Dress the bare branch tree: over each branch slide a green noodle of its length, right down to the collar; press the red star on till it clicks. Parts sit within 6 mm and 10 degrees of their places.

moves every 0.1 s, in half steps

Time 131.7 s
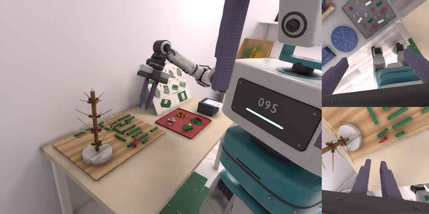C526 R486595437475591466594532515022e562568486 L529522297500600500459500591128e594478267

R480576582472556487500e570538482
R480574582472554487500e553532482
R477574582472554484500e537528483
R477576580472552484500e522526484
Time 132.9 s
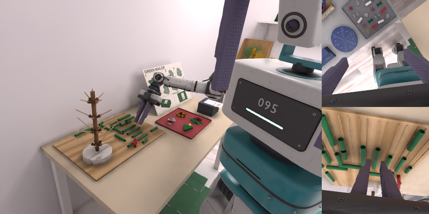C526 R479633470463579451580500440022e575581479 L529523297500600500459500591128e594478267

hold
R498512499
R501524498e500492503
R501528498e503484507
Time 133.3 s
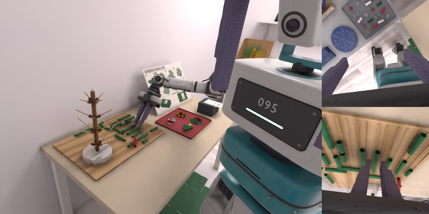C526 R479637470463579451580500440022e575581479 L529522298500600500459500591128e594478267

R500526500
R500520500
R500510500
R500506500
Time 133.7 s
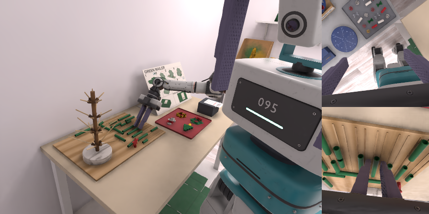C526 R479640470463579451580500440022e575580479 L529523297500600500459500591128e594478267

hold
hold
R500498500500500500478
hold
hold
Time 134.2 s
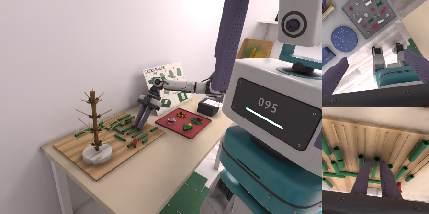C526 R479640470463579451580500440022e575580479 L529523297500600500459500591128e594478267

hold
hold
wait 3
R500492500
R498478499501500498500
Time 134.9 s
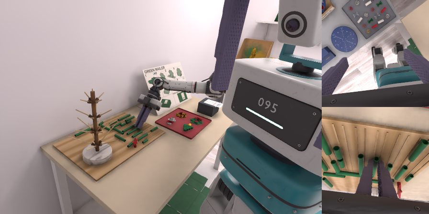C526 R479640470463579451580500440011e575580479 L529523297500600500459500591128e594478267

R495454489505500494500
R489436477509500484500e476462522
R482428460512502474500e447448528
R476426448515504466500e422436530
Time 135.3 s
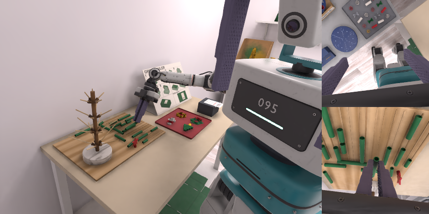C526 R476627465472585456579494439011e570572484 L529522297500600500459500591128e594478267

R473424446517504463500e402434523
R474422447517506463500e393438511
R476424448517506466500e390440499
R478430452518504469500
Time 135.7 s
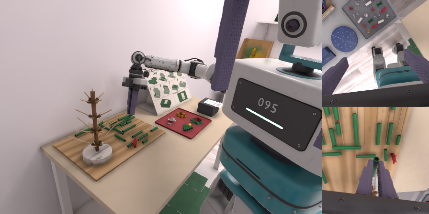C526 R471610453495595469573482434011e547557487 L529522297500600500459500591128e594478267

R481450461512504477500
R486476472508502486500
R492490487
R498498496501500498500
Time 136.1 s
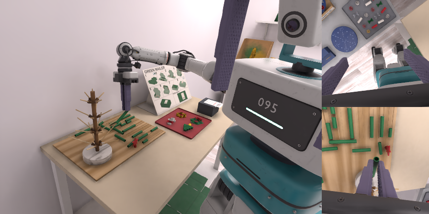C526 R467603447507597476570478432011e534550484 L529523297500600500459500591128e594478267

R500500500
hold
R498500499
R495504494
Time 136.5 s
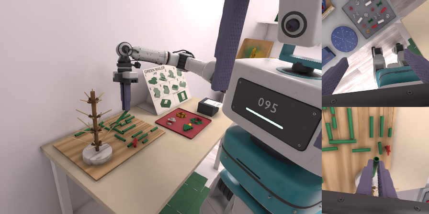C526 R467603447507597476569478431011e534550484 L529522297500600500459500591128e594478267

R492510487
R491510486
R491510486
R487514483
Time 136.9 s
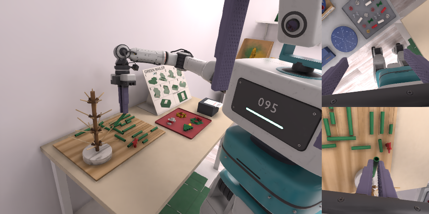C526 R465605444507597476569478431011e531549483 L529523297500600500459500591128e594478267

R480518476
R475524467
R471528459
R467530456
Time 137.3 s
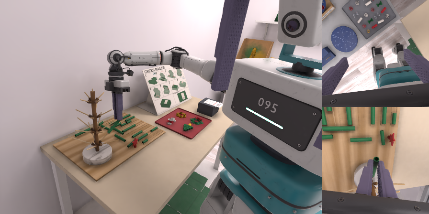C526 R460610437507597476569478431011e525546481 L529523297500600500459500591128e594478267

R469530458
R476522468
R484514478499500502511
R493508490
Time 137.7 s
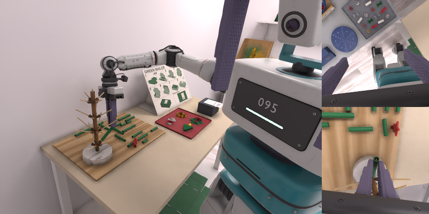C526 R454615430507597476569478432011e518543477 L529523297500600500459500591128e594478267

hold
hold
hold
hold
R499490502
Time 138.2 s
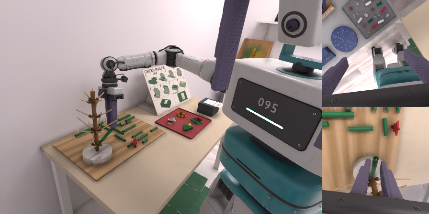C526 R454615430507597476569478432022e518543477 L529522297500600500459500591128e594478267

R499480509501504498500
R498472526507522493500
R497470545515542486500
R497486559524564480500
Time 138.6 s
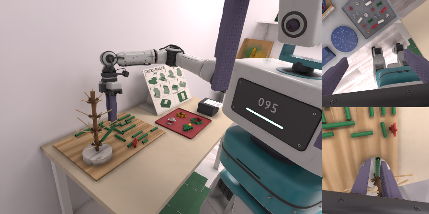C526 R454611434508597478560478423022e518543477 L529523297500600500459500591128e594478267

R499506566531580478500
R499516566537586480500
R499518563539588484500e480490483
R498518560538588488500e482486484
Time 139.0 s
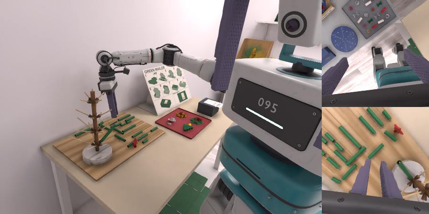C526 R454612450516599497494498400022e514541474 L529523297500600500459500591128e594478267

R498518560540588492500
R498518560542586496500
R497518559544586500500
R497518559545586506500
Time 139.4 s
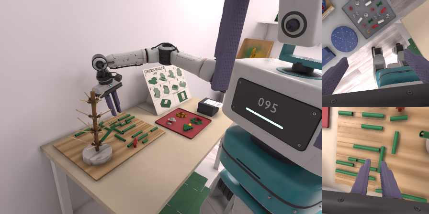C526 R454616461523597512441524423022e510540470 L529522297500600500459500591128e594478267

R497520559547584510500
R495520561549582514500
R495520561550580516500
R494522562552580520500
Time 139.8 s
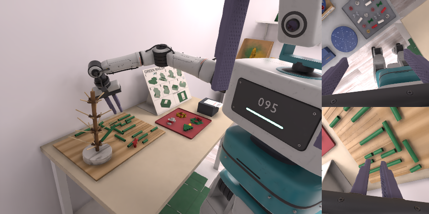C526 R453620475530591530408535485022e504541465 L529522297500600500459500591128e594478267

R494526562552578523500
R494536562552570528500
R495542558547560527500
R496542539533540519500
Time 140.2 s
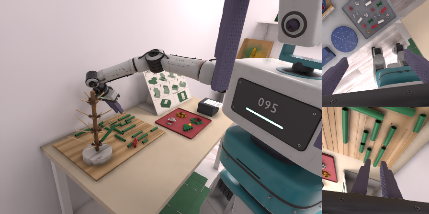C526 R452628490536581546415508553022e498547457 L529522297500600500459500591128e594478267

R499536519516520509500
R500520507505506504500
R499506502
hold
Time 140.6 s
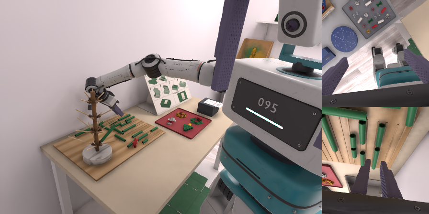C526 R452633492537579549420500560022e496550454 L529522297500600500459500591128e594478267

hold
R500512500500500500500
R500524500
R500530500
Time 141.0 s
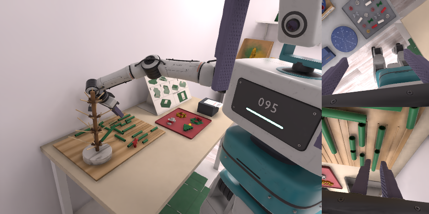C526 R452635492537579549420500560022e495552453 L529523297500600500459500591128e594478267

R500528500
R500520500
R500512500
hold
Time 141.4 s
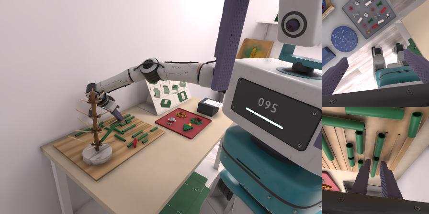C526 R452640493537579549420500560022e494555451 L529523297500600500459500591128e594478267

hold
R500500500500500500478
hold
hold
hold
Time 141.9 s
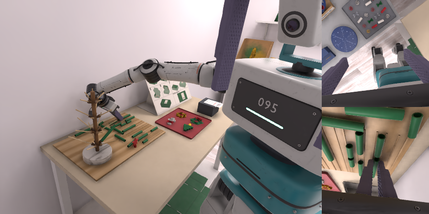C526 R452640492537579549420500560011e494555451 L529523297500600500459500591128e594478267

hold
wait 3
R500490500
R501476498
R504448488
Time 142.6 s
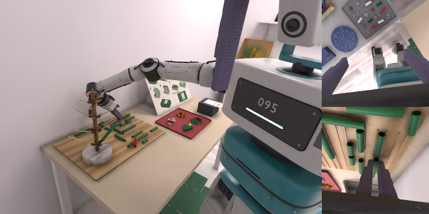C526 R452638492537579549420500560011e495553453 L529523297500600500459500591128e594478267

R509422474497498500500
R518410451494496498500
R528408431491496496500
R530412418489494495500
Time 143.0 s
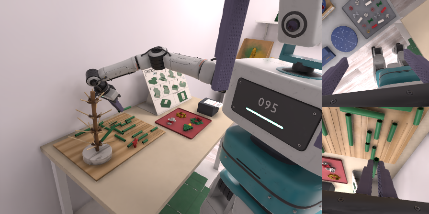C526 R455619482535581547418502557011e502542463 L529522297500600500459500591128e594478267

R532418412488494496500
R533424407486494495500
R533428403487492493500
R531432396486492492500e495466489
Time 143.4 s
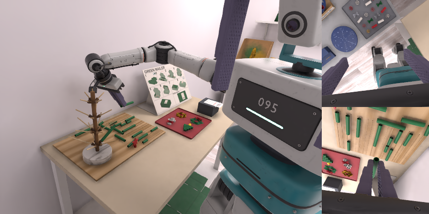C526 R461604465534584542415508553011e506538467 L529522297500600500459500591128e594478267

R529436392485492494500e491446479
R527442388484490495500e487448473
R522448385484488495500e484458468
R517454381482486494500e475462457
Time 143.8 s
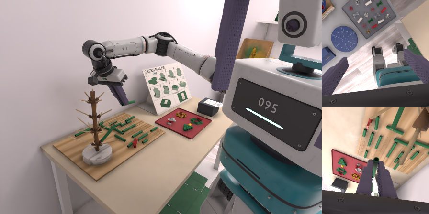C526 R467589438532588535411516543011e504527462 L529522297500600500459500591128e594478267

R511462377482486494500e472468450
R503472374481484496500e467470439
R494480372481482496500
R482492371481480496500
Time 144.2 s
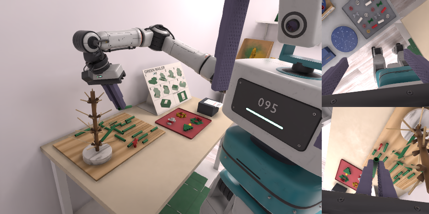C526 R468583415531591528407522531011e497521449 L529523297500600500459500591128e594478267

R474504372481480499500
R463516377482480501500
R453526382482478501500
R441540390483476503500
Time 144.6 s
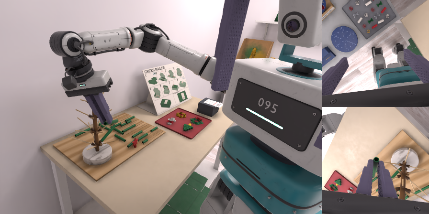C526 R459585385528594520404526510011e489520429 L529522297500600500459500591128e594478267

R431552401485478504500
R428564423486478505500
R429570448488480506500
R447558481494488505500
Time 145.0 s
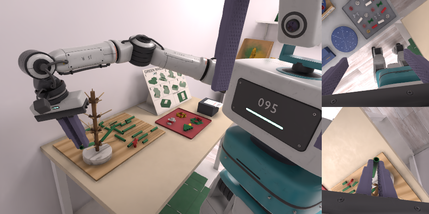C526 R444597369523596515403524492011e484529409 L529523297500600500459500591128e594478267

R471540506496494505500
R487520511
hold
R500502500
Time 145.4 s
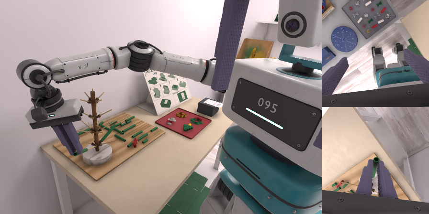C526 R441602370521597514403522489011e484532408 L529522298500600500459500591128e594478267

hold
hold
R500504507
R501508516
